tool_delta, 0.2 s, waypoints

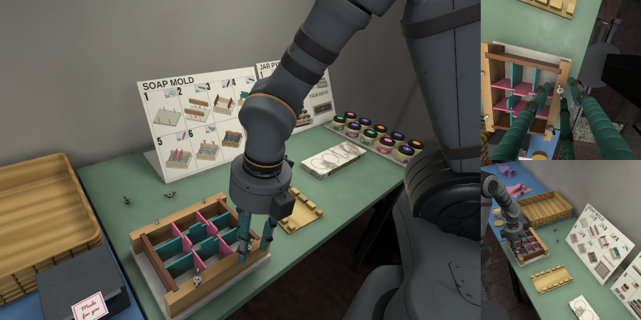R 55 453 355, -1 100 0, 100 0 7, 44. Base. Camera 539, 5 57 82, 100 -8 0

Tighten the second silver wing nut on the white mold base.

R500500500500500452459 B500500500
